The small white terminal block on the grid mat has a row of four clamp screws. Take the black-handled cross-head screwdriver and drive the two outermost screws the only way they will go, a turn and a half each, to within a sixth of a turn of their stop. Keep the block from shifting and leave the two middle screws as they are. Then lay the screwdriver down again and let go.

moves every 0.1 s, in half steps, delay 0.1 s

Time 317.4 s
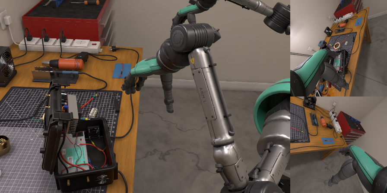C534 R540600517500600500431500572096t515488623i521606624m504606625r487607622l472604602e634582523 L503593396499600501569501427096t515512623i521394624m504394625r487393622l472396602e549607329

hold
Lm500502500
Li498500500m500519499r500511501l500502501
Li496500500m500544485r500542494l502524507
Li495500500m502556462r502564467l506554496
Lm502542456r503552448l507562468
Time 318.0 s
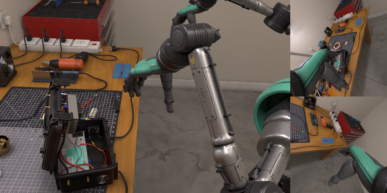C534 R540600517500600500431500572096t515488623i521606624m504606625r487607622l472604602e634582523 L503593396499600501569501427081t515512623i518394624m504438610r488435615l474421609e549607329

Li498500500m502519468r502524454l504539454
Lr501504475l502512462
Lm500502493
Lm500500495r500500498
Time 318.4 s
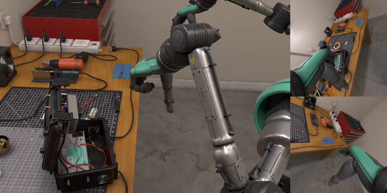C534 R540600517500600500431500572096t515488623i521606624m504606625r487607622l472604602e634582523 L503593396499600501569501427071t515512623i516395624m506457578r490460568l479461562e549607329

Rt507504501i500503499m500501500 Lr500500498l500500498
Rt537527501i501509496m500509499r500504499
Rt558557487i503525486m500522495r499513495l497504497
Rt551582467i505531479m500539482r497528485l494509493
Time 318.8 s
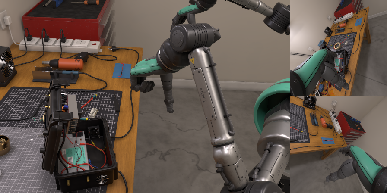C534 R540600517500600500431500572089t550511624i522614621m504616624r487611620l471605602e634582523 L503593396499600501569501427072t515512623i516395624m506456574r490460566l478461560e549607329

Rt512589453i505530475m500536479r495531480l490516486
Rt487563462l491516485
Rt479533481i501504496m501508493r498509492l494508492
Rt490509496i501501498m501499501r500503497l497503497
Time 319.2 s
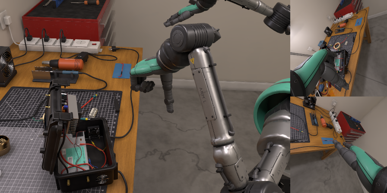C534 R540600517500600500431500572033t563599577i527641600m504651604r483642601l462619591e634582523 L503593396499600501569501427072t515512623i516395624m506456574r490460566l478461560e549607329

Rt493498506i501492507m500468519r501489509l499499501
Rt490490513i502481515m500414514r503445521l502475513
Rt482483516i502477516m501394471r506403496l512433505
Rt474483513i502484510m501423444r506411454l516422472
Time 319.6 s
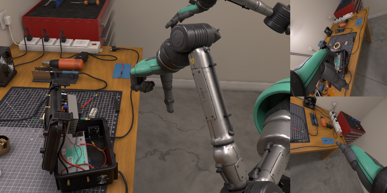C534 R540600517500600500431500572000t555589589i528621617m504568618r487587621l467590605e634582523 L503593396499600501569501427072t515512623i516395624m506456574r490460566l478461560e549607329

Ri501492503m501471450r503449441l511448452
Rt485495501i501497501
Rt493495496i501499500m500500493r501500488l503500482
Rt501494495i501500499m500501495r500501494l501500494
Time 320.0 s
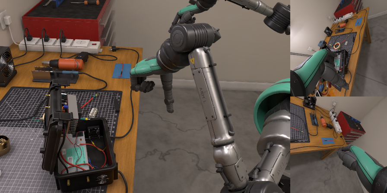C534 R540600517500600500431500572000t532582597i529608623m505539568r490536563l478538558e634582523 L503593396499600501569501427072t515512623i516395624m506456574r490460566l478461560e549607329

Rt500497499i500502498
Rt500498499i500503498 L499500503
Rt499499499i500503498 L499502507502500499500
Rt500499499i500503498 L497504514503500497500e490504507
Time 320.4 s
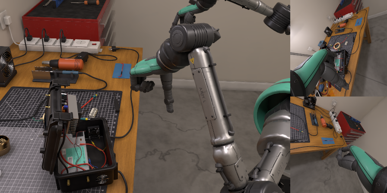C534 R540600517500600500431500572000t533579595i528606624m505540564r490537559l478537555e633582523 L503593396500600501569501427072t515512623i516395624m506456574r490460566l478461560e549607329

Ri501504497e497504499 L498506520503500497500e485508511
Ri501504497 L496508526503500497500
Ri501504497 L495506530505500496500
R502498499i500504497 L495506535505500496500
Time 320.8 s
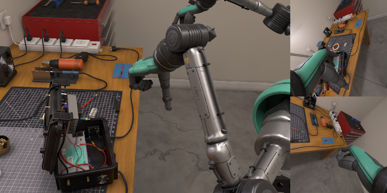C534 R540600517500600500431500572000t533578594i528606624m505540564r490537559l478537555e633582523 L502595402503600503569501427072t515512623i516395624m506456574r490460566l478461560e546607331

Ri500504497 L497504538505500496500
Ri500504497 L496504543503500497500
Ri501504497 L497504545501500497500
Ri501504497 L497502545501498497500
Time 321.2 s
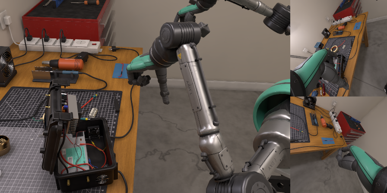C534 R540600517500600500431500572000t533578594i528606624m505540564r490537559l478537555e633582523 L502596410505600505569500427072t515512623i516395624m506456574r490460566l478461560e542605334

Ri501504497 L497500545499496498500
L498498542497494499500
Ri500504497 L498496538498494501500e479484522
Ri500504497 L496494532499492503500e482484519
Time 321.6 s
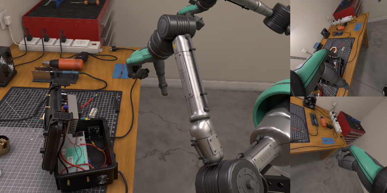C534 R540600517500600500431500572000t533578594i528606624m505540564r490537559l478537555e633582523 L501595419506600504571499430072t515512623i516395624m506456574r490460566l478461560e538601339

Ri500504497 L496494526497490503500e485484517
Ri501504497 L494494518497488503500e487484516
Ri501504497 L492496512495488504500e489488515
Ri501504497 L490494507497486503500e491488510
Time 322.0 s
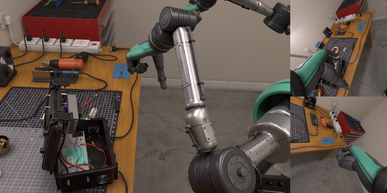C534 R540600517500600500431500572000t533578594i528606624m505540564r490537559l478537555e633582523 L500594423504600502576499436072t515512623i516395624m506456574r490460566l478461560e535599342

Ri501504497 L489494505497486503500e493490509
Ri500504497 L488494498497484503500e494494507
Ri500504497 L489498494497486503500e496498506
Ri500504497 L488496492499488503500e499498503
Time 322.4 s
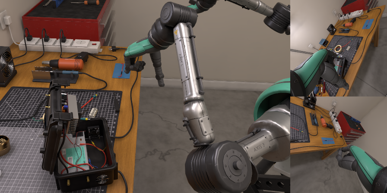C534 R540600517500600500431500572000t533578594i528606624m505540564r490537559l478537555e634582523 L497593423501600500583499444072t515512623i516395624m506456574r490460566l478461560e534597344

Ri501504497 L490496491499488503500e500498500
Ri501504497 L492496491499490503500e500500500
Ri501504497 L495498493501492502500e500502500
Ri500504497 L496500495e500502500
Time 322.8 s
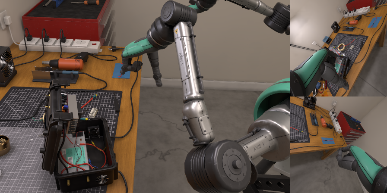C534 R540600517500600500431500572000t533578594i528606624m505540564r490537559l478537555e633582523 L495593421500600500587500450072t515512623i516395624m506456574r490460566l478461560e534597344

Ri500504497 Le500498500
Ri500504497 Le525462476
Ri501504497 L500498500
Ri501504497
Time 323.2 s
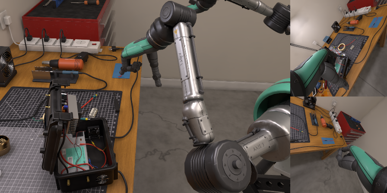C534 R540600517500600500431500572000t533578594i528606624m505540564r490537559l478537555e633582523 L496593423500600500586500449072t515512623i516395624m506456574r490460566l478461560e534596344

Ri501504497 L496500484500494500500
Ri501504497 L487502490502488499500t500495501i500505501e539444468
Ri500504497 L478506509502478499500t500489501i499511501e548402475
Ri500504497 L465510534501466497500t500489501i500511501e553360497
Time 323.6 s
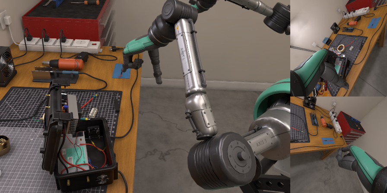C534 R540600517500600500431500572000t533578594i528606624m505540564r490537559l478537555e633582523 L495593426499600499587501450064t515507624i515400625m506456574r490460566l478461560e536588343

Ri500504497 L454512561501458497500t500487500i500513500
Ri501503498 L458512585502460499500t500487500i500513500
Ri501503498 L462512601502464499500t500487500i500513500
Ri501504497 L461514599500464500500t500486500i500513500
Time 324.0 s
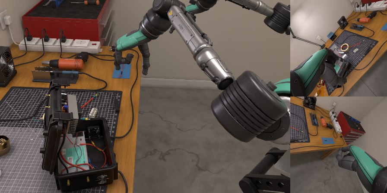C534 R540600517500600500431500572000t533578594i528606624m505540564r490537559l478537555e633582523 L487594440500600500597500476040t515491624i515417625m506456574r490460566l478461560e542560355

Ri500504497 L461512599501464502500t500488500i500511500e483448624
Ri500504497 L463510598501466502500t500491500i500505500e470482624
Ri500504497 L464510595501466502500t500498500i500504500e463508622
Ri501504497 L466512590501468502500t500498500e464524615
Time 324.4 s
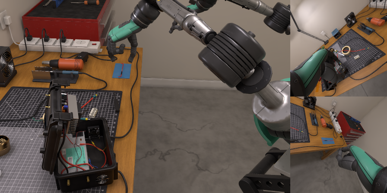C534 R540600517500600500431500572000t533578594i528606624m505540564r490537559l478537555e634582523 L479596460500600499600500501023t515480624i515426625m506456574r490460566l478461560e537554381

Ri501504497 L469510580503470501500i500505500l501500499e473530605
Ri501504497 L474508567503476501500t501488498i501513498m500500497r500499498l501500498e477536590
L481504553501482502500t500497500i500502500m501500500r500499500l501500500e472552573
Ri500504497 L487502536500488500500t499501500i499496500m500500501e473554550
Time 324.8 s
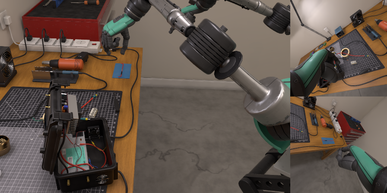C534 R540600517500600500431500572000t533578594i528606624m505540564r490537559l478537555e633582523 L474598474500600500598500518012t516473624i516435624m506456572r490460565l479461559e532562400

Ri500504497 L493502514500492500500t499506501r500500501l500500501
Ri500504497
Ri501504497
Ri501504497
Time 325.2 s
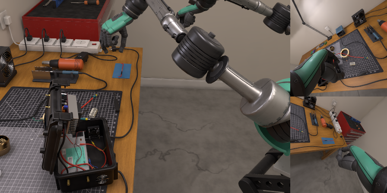C534 R540600517500600500431500572000t533578594i528606624m505540564r490537559l478537555e633582523 L473598476500600500598500522022t515479624i515427625m506456574r490460566l479461560e530566404

Ri501504497
Ri501504497 L500502500
R499508503i500504497 L498508501
R499520503i500504497e500514506 L498520501e496516500
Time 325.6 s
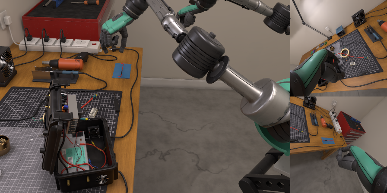C534 R540600517500600500431500572000t533578594i528606624m505540564r490537559l478537555e633582523 L472599476500600500598500522022t515479625i515427625m506456574r490460566l479461560e530566403

R499534503i500504497e498528510 L499534503e494528500
R498548501499500498500i501504497e495540513 L499550503499500498500e494538500
R496552502i501504497e494546516 L497554503e492540497
R498558501i501504497e494552518 L498558501e490544496
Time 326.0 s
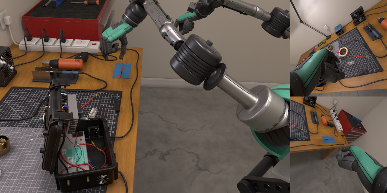C534 R539610518501600499431501572000t533578594i528606624m505540564r490537559l478537555e633590526 L472609477500600499598500522022t515479625i515427625m506456574r490460566l479461560e529573403

R500552500498500501500i500504497e494552518 L499552498e490544496
R502548499i500504497e492552517 L502546499e490544498
R500546500i500504497e492552517 L500548500e489546500
R500546500i501504497e489552515 L500548500499500498500e489548500
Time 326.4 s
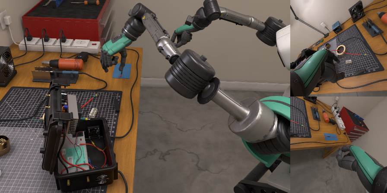C534 R539621518501600499431501572000t533578594i528606624m505540564r490537559l478537555e632601530 L472619477500600500598500522022t515479625i515427625m506456574r490460566l479461560e526582403

R500546500i501503497e489554515 L500548500e488550498
R500546500e489552515 L500544500e488548498
R500540500i500502498e488548514 L500538500e491544499
R502538499e488548514 L502538499e491544499
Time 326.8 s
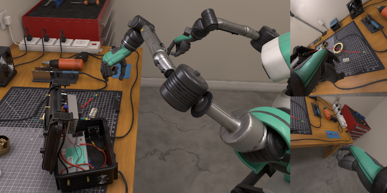C534 R539630518501600499431501572000t533578594i529609621m505540564r490537559l478537555e630611533 L472629477501600499598499522022t515479625i515427625m506456574r490460566l479461560e524592402

R502540499i500501500e487550514 L501540497e490546498
R500540500e488548514 L500540500e490546498
R499536498e488546512 L500538500e493544499
R501536497e488546514 L502538499e493546499
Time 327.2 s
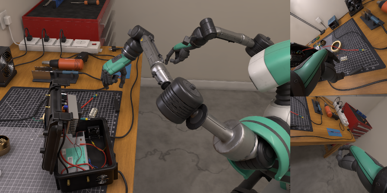C534 R539639518501600499431501572000t533578594i529610621m505540564r490537559l478537555e627622536 L472638477501600500598499522022t515479625i515427625m506456574r490460566l479461560e522601402

R504538498e487550514 L503538497e492548497
R504536498e487548514 L503534497e494546496
R503526497e487542510 L503524497501500502500e497542497
R505514496503500501500e488532507 L505512496e501536497
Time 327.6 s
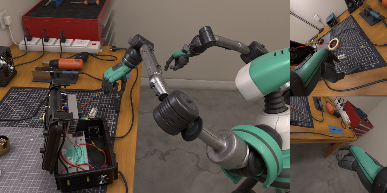C534 R539646518501600499431501572000t533578594i529610621m505540564r490537559l478537555e625631539 L472645477501600500598499522022t515479625i515427625m506456574r490460566l479461560e521611401

R505502496 L505500496501500502500e506516498
R503496497 L503494497
hold
hold
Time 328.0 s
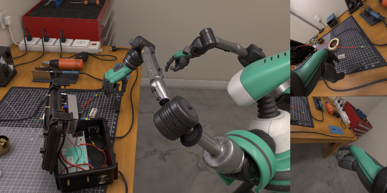C534 R540645517500600500431500572000t533578594i529610621m505540564r490537559l478537555e624633539 L473644476499600501598500522022t515479625i515427625m506456574r490460566l479461560e522612400

hold
L503530507499502498500
L512550512
L512560512500502500500
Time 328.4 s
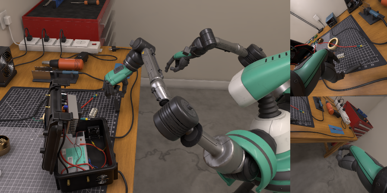C534 R540646517500600500431500572000t533578594i529610621m505540564r490537559l478537555e624633540 L474649477500600500598500521022t515479625i515427625m506456574r490460566l479461560e521613400

L508556509500502500500
L503550503
L503538501
L502524499
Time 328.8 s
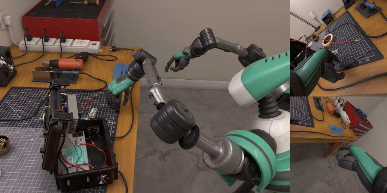C534 R540646517500600500431500572000t533578594i529610621m505540564r490537559l478537555e624633540 L475659478500600500598500520022t515479625i515427625m506456574r490460566l479461560e519616400

L502512499
hold
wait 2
L500502500
hold
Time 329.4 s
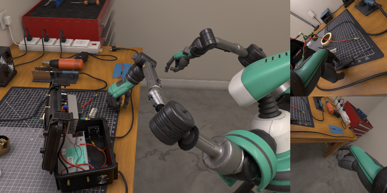C534 R540646517500600500431500572000t533578594i529610621m505540564r490537559l478537555e624633540 L475661478500600500598500520022t515479625i515427625m506456574r490460566l479461560e519616400

L500504500
L500504500
L500504500
L500504500
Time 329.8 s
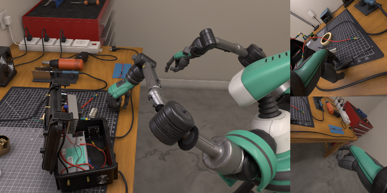C534 R540646517500600500431500572000t533578594i529610621m505540564r490537559l478537555e624633540 L475661478500600500598500520022t515479625i515427625m506456574r490460566l479461560e519616400

hold
hold
Lt500496500i500502500
Lt500493500i500504500
hold
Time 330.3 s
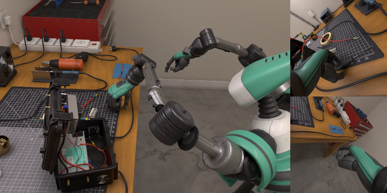C534 R540646517500600500431500572000t533578594i529610621m505540564r490537559l478537555e624633540 L475662479500600500598500520020t515477625i515427625m506456574r490460566l479461560e519616400

Lt500495500i500504500
Lt500495500i500505500
Lt500496500
Lt500496500i500505500
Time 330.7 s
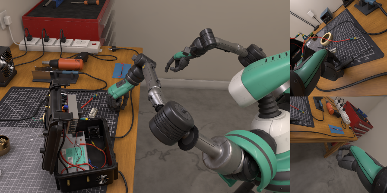C534 R540646517500600500431500572000t533578594i529610621m505540564r490537559l478537555e624633540 L475662478500600500598500520012t515470625i515430626m506456574r490460566l479461560e519616400

L502502499t500496500i500506500
Lt500496500i500506500
Lt500495500i501507500
Lt500495500i501508500
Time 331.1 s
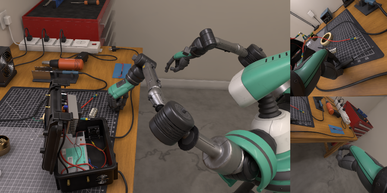C534 R540646517500600500431500572000t533578594i529610621m505540564r490537559l478537555e624633540 L475662478500600500598500520006t515466625i515433626m506456574r490460566l479461560e519616399

L502502499t500497499i501507498
Lt501494497i502511496m500500498r500500498l500500498
L500502500t501489496i502514495m500500497r500500497
Lt501487496l501500497
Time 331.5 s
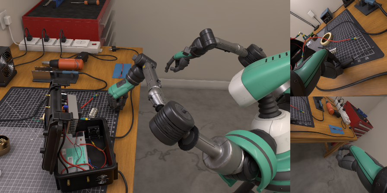C534 R540646517500600500431500572000t533578594i529610621m505540564r490537559l478537555e624633540 L475662478500600500598500520004t515466625i516437625m506456574r490460565l479461559e519616399

Lt501487496i501510498m500500497r500500497
Li501509498m500500497r500500497l501499497
Lm500500497
Lt502487496m500500497r500500497l500500498
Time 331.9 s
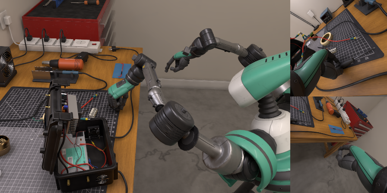C534 R540646517500600500431500572000t533578594i529610621m505540564r490537559l478537555e624633540 L475662478500600500598500520004t515466624i515437625m506456570r490460561l479460556e519616400

Lm500500497l500500498
Lm500500497r500499497l500500498
Lt501490497i501508498m500500497l500499498
Lt501492497i501506498m500500497r500499498l500499498
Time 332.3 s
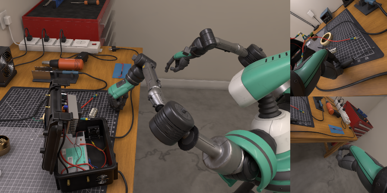C534 R540646517500600500431500572000t533578594i529610621m505540564r490537559l478537555e624633540 L475662478500600500598500520004t515466625i515437625m506456566r490459558l479460553e519616400

Lt501493498i500504499m500499498r499499499
L501494497507500501500t501494498i500503499m500499500l500499500
L501488497517500504500t501495499m500500502r500499501l500500502
L501478497528500505500t501496499i501503499m500501503r500500503
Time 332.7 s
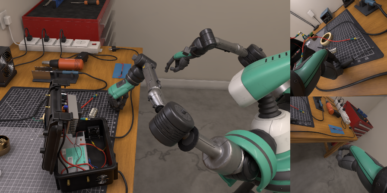C534 R540646517500600500431500572000t533578594i529610621m505540564r490537559l478537555e624633540 L475661478499600505598500520005t515466624i515436625m506455565r490458557l478459552e519617397

L501472497535500507500i500503499m500501503l501501503
L501470497539500510500t500497499m500500503r500501503
L500470500541500509500i500502500m500500503
L502472504540500507500r500500502l500501501
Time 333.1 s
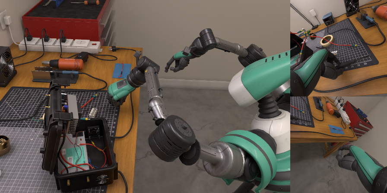C534 R540646517500600500431500572000t533578594i529610621m505540564r490537559l478537555e624633540 L474655479493595531598500520004t516465624i515436625m506456568r490459561l479460555e518621385

L500472504540500507500m500500502l500501501
L500474506541500509500t500498500r500500501
L499474509541500509500l500500501
L500476511540500507500m500500501r500500501
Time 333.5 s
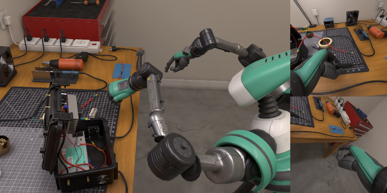C534 R540646517500600500431500572000t533578594i529610621m505540564r490537559l478537555e624633540 L474649481488582556598500520004t515465624i515436626m507456570r490459562l478461556e517628376

L498478512540500507500
L498482512537500506500
L498484510531500506500
L499490507519500505500
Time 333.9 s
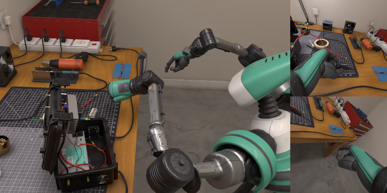C534 R540646517500600500431500572000t533578594i529610621m505540564r490537559l478537555e624633540 L473645484485564575598500520004t515465625i515436626m507457571r490459563l478460557e517635371

hold
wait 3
Lt501493498i501507498
R498498496501498502500 L502498499t502486495i502513496m500500499r500500499l501500499
R483498485502492506500e500488494 Lt502480492i503520493m500500497r500500497l501499498
